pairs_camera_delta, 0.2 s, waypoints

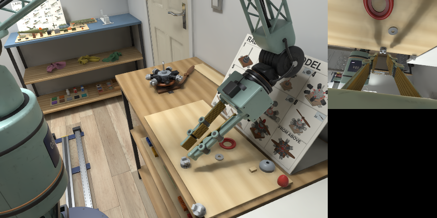R 84 108 723, -68 72 13, 35 47 -81, 36. Camera 1353, -9 -84 -53

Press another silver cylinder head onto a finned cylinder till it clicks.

position x=-8 y=+17 z=+6
